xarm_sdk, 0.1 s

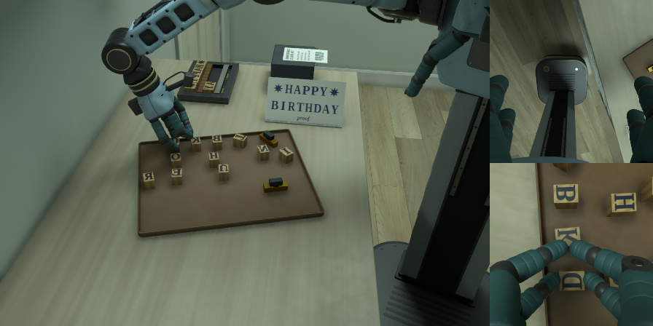R 322 -594 40, -23 35 -91, 83 55 0, 1, tips 19 -11 128, 19 6 127, -19 19 131, -19 -19 131. L 404 -80 326, 0 0 -100, 0 -100 0, 112, tips 19 66 131, 19 -66 131, -19 -66 131, -19 66 131. Base. Camera 1010 -82 629, -70 -37 -61, -47 88 1
right.set_servo_cartesian([321.8, -593.7, 39.9, 179.9, -25.0, 123.7])
right.set_gripper_position(6)
right.move_thumb(18.6, -10.6, 128.4)
right.move_index(18.6, 6.4, 127.0)
right.move_middle(-18.6, 19.2, 131.0)
right.move_ring(-18.6, -18.6, 130.9)
left.set_servo_cartesian([404.1, -80.1, 326.3, -179.9, 0.1, 0.0])
left.set_gripper_position(850)
left.move_thumb(18.6, 66.1, 131.0)
left.move_index(18.6, -66.1, 131.0)
left.move_middle(-18.6, -66.1, 131.0)
left.move_ring(-18.6, 66.1, 131.0)
base.move(0.0, 0.0, 0.0)

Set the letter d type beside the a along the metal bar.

right.set_servo_cartesian([322.3, -593.7, 69.7, 179.9, -25.0, 123.7])
right.set_gripper_position(158)
right.move_thumb(18.7, -18.7, 131.3)
right.move_index(18.6, 18.1, 131.7)
right.move_middle(-18.6, 17.9, 131.7)
right.move_ring(-18.6, -18.5, 131.6)
left.set_servo_cartesian([403.8, -80.0, 326.4, -179.9, 0.0, 0.0])
base.move(0.1, 0.1, 0.0)
